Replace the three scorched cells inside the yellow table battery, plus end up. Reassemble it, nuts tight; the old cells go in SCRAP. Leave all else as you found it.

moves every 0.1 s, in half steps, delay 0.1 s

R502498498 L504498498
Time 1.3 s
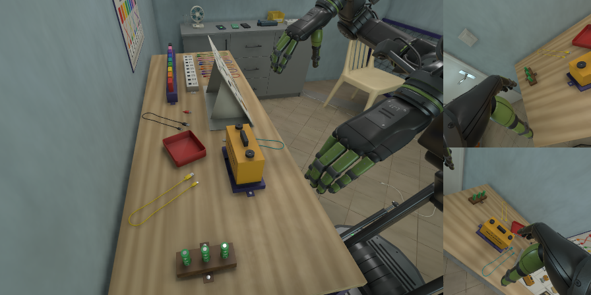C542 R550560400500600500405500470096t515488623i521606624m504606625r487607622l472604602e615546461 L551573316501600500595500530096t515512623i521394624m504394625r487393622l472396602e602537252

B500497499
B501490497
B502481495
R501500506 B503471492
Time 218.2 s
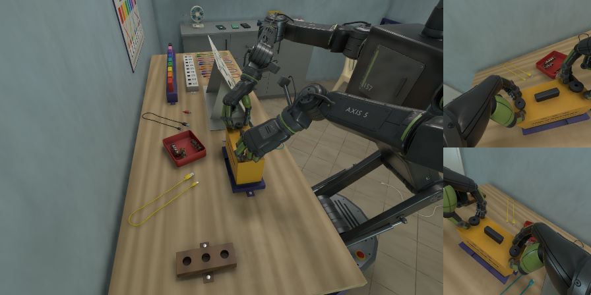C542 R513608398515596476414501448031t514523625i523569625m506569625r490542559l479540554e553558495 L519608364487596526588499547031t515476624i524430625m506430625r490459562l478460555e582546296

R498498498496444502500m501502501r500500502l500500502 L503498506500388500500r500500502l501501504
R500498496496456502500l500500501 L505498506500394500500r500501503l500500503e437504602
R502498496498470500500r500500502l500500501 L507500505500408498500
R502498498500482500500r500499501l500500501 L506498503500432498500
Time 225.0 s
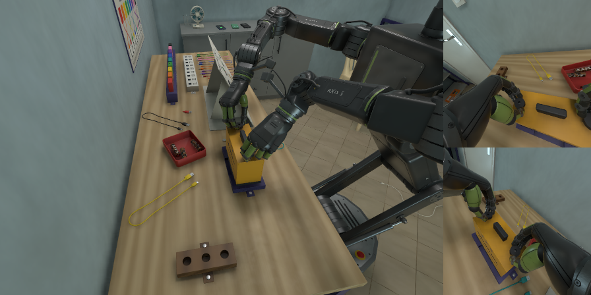C542 R513608398518596477422500438018t514530624i524563625m505563625r490540561l479539555e553552495 L519608364482596522575499566017t515469624i524436626m506437624r490460560l479460554e576543305

R506498501502568498500t503520494i498491497m500490496l500500498 L498496498500596500500t502487496i499509497m500504498r500499498l500499498
R506498501502572500500t503516495i499493498m500491497r500501497l500501498 L498498498500584500500t501489497i499508498m499504499l500499498e540502458
R506500501502580498500t503515496i499494498m500492497l500501498 L498498500502576500500t501490497r500499498
R506500499502588498500t502514496 L498498500502568500500t501488496i498509497m500505498r499499499l500499499e513496489
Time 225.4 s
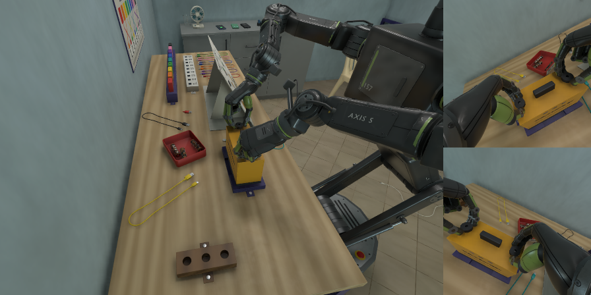C542 R513607398502596471400500492019t515529624i523563625m506563625r490541558l479540552e551549490 L519608363502596529600499496018t515469624i524435626m506437625r490459557l478459552e589543290

R506500499502594498500r500501499l500501499 L498498502502560500500i498510497m500505498r499499499
R506500497502604498500t502516495 L498496502500554502500t502486496m500505498r499499499
R506500497504608498500t502518495i499493498m500491497r499501499l500501499e471500378 L500496502500548500500t502483495i499511497m500506498r500498499
R508498497504598498500t502520494r499501499 L500496502500536500500t502482494i499512496m500507497
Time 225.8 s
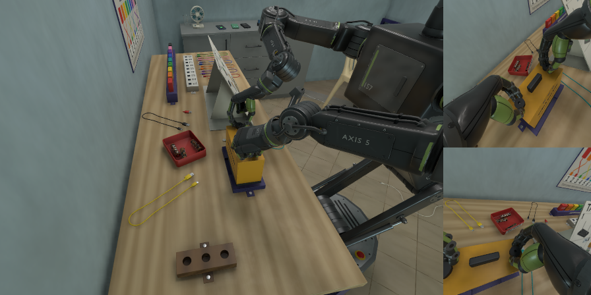C542 R513607397484595474415500553019t515528624i523563625m506562625r490542557l478541551e546549476 L518608364512596527592500461018t515470624i524436626m506437625r490458556l478458551e589545289

R506498497502580498500i499493498e490504413 L502496502502524500500i498512496
R504498498502546498500t503520494m500490496r500501500 L502496502500512500500t502483495
R504498500502518498500t504519494
Rt504518495
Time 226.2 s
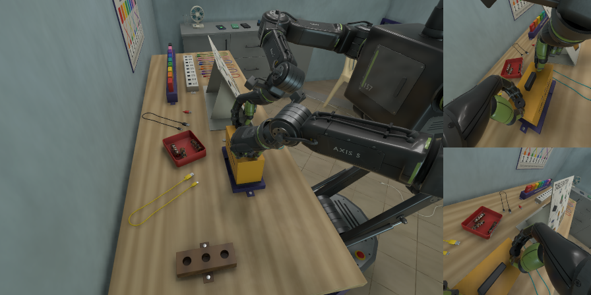C542 R513607397474596486449499586019t514529624i523563625m506563626r490542556l478542551e543549458 L518608363516596525585499447018t515469624i524436626m506437624r490457556l478458551e588550289

hold
Rt502517495i499493498m499491496
Rt502516495
Rt501508498i500497499m500496498 Lt501492498i499506499m500503499
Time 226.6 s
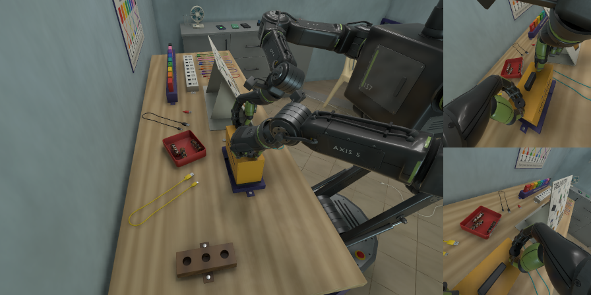C542 R513607397475596486449499586019t515529624i523563625m506563625r490543556l478542551e543549457 L518608363516596525585499448018t515469624i523436626m506437624r490457556l478458551e588550289

R502498502498496500500t501500500i500499500m501500500 Lt499500500i500501500m500501500
R502500502498480500500t500498500i500502500m501502500 L502498502500496500500t500502500i500498500m500498500
R500500504498456500500t500496500i500504500m500504500e504490546 L502498502500488500500t500504500i500496500m500496500
R498500504498428500500t499495500i500506500m500507500r500499502l500499501 L504498502500478500500t501505500i500495500m500494500r500501502l500501501
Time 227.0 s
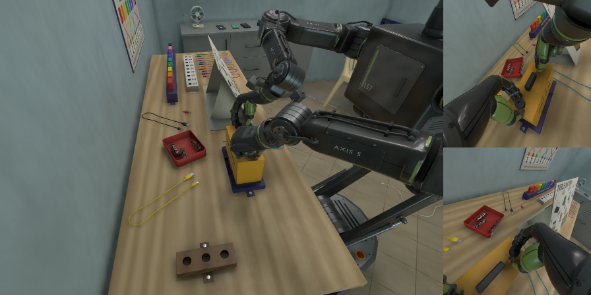C542 R513607397476596483441500580023t516527624i523565625m507564625r490543556l478542551e543549459 L518608363515596525586499450022t514472624i524434626m506435625r490457556l478458551e588549289

R496498504498404502500i500506500m500508500r500499504l501498505e519490601 L504498502500466502500t501505500m500494500r500504503l500500503
R497498506498396502500t500498500i500502500m500506500l500499504 L504500502500454500500m500497500r500501505l500501504
R499498506498400502500m499504501r500499506l501498504e532506604 L504498502500446500500t500501500i500500499r500501503l501503504
R498498502496408500500l501499504 L506498501500442500500r500500502l501502505e495482511
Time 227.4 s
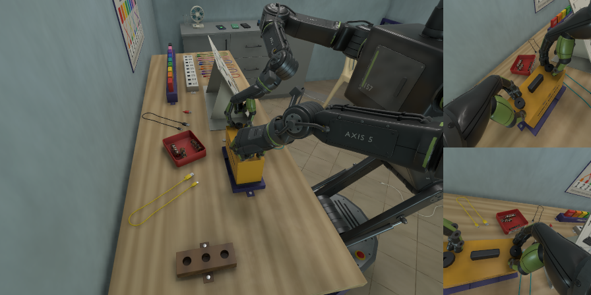C542 R513607397495596472401500516033t515523624i523571625m506572625r490541561l478540555e549547483 L519608363506596529598500480032t515477624i524430626m506429625r490459560l478460555e590542290

R498498500496416500500m500501501r500499504l501499504 L506498501500434500500r500499504
R498500500498422500500r500500502e522498544 L504498500500426500500r500499504
R496500498498428500500m500500501r500500502 L504498502500418500500r500500502l500500502
R496500498496434500500e507500511 L504498502500408500500r500501501e447490561
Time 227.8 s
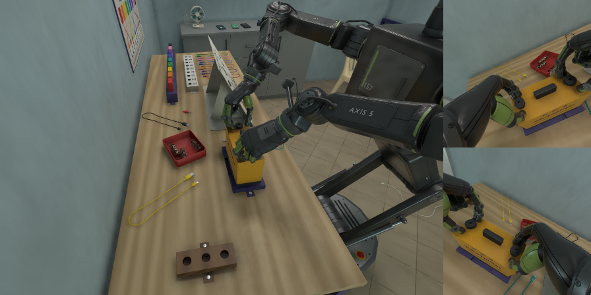C542 R513608398511596474407501464033t515523624i523570625m506572625r490541565l479539559e553548492 L519608363493596528597500525032t515477624i524430625m506429625r490459564l479461559e587541292

R498498498496440502500 L505498506500400500500r500501501
R498498500498448502500m500501500 L505498506500392500500e433494603
R500500500498456500500 L507500505500394498500r500500501
R502500500498468500500m501500500 L507498505500408498500
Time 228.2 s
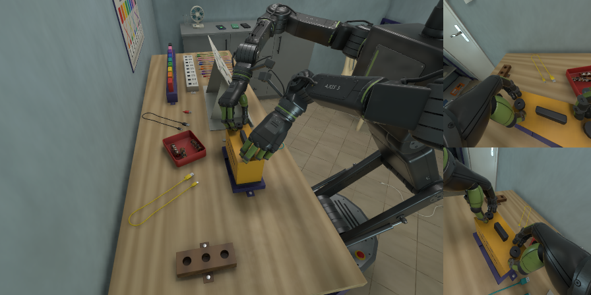C542 R512608398521596479430500429033t515523624i523570625m506571625r490541566l479539559e553550494 L519608364475595516554500584032t515477624i524430625m506429625r490460565l478461560e575539308

R504498498500480502500 L507500505500432498500e468510567
Rm500499500 L504500502500466498500
hold
L504498498
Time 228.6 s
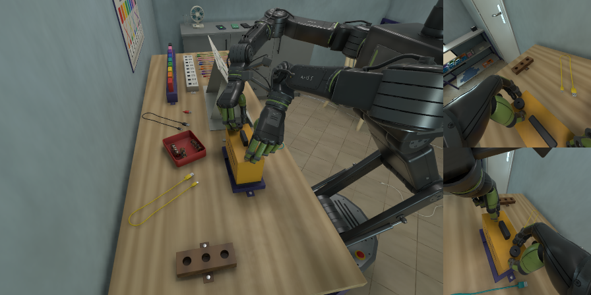C542 R513608398523596482439500421032t515523624i523570625m506570625r490541566l479539559e552553493 L519608364471596505517500599032t515477624i524430625m506429625r490460566l478461560e568541322

hold
Rt500505500i500496500m500495500 Lt500495500i500504500m500504500
R500498500
Rt500505500i500496500m500495500 L502498498500502500500i500504500m500504500
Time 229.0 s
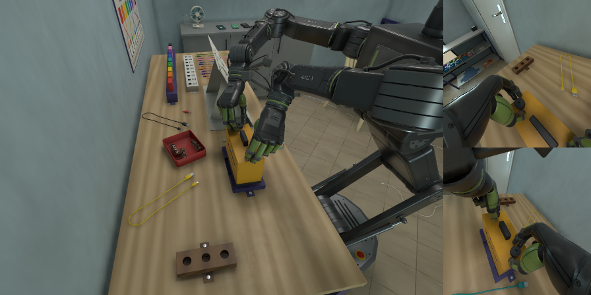C542 R513608398523596482439500421025t515526624i523567625m506567625r490541566l479539559e552553493 L519608364471596505517500599025t515473624i524433625m506432625r490460566l478461560e568541322

Rt500504500i500496500m500496500 L502498498500504500500t500496500i500504500m500504500
R504498498500502500500t500505499i500498500m500498499 L502498498500506500500t500499500i500504500m500504500
Rt502521493i499491497m500490496r500500498l500501499 L504498498500508500500t501491498i499503499m500503499r500500499l501500499
R504498500500504500500t504535484i498484494m499483492r500500497l501500497 L504498498500518500500t502477492i499509497m499508496r500500497l501500497
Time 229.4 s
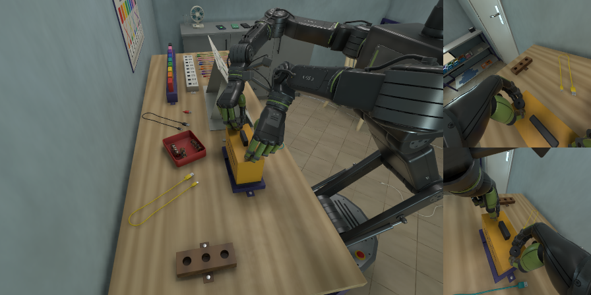C542 R513608397523596482438500421021t515529624i523564625m506565625r490541566l479539559e552553493 L519608364472596506520500598021t515472625i524436625m506435625r490460566l478461560e568540321

R502498500500510500500r500500497l501500497 L502498496500538500500t503468487i498514495m499513494
R502496500500520500500t504532486m499482492r500500497l501500497 L501498494500562502500t502470487r500500497l501500497
R502496500502534500500t503530488m499483493r500500497 L499496492500590502500t502470487i498515495m500514494r500500497l501500497e548492413
R502496500502546498500t503527489i498488496m499484494r500500497l500500498 L499496492500604500500t502472488i498514495m500513494e561496402
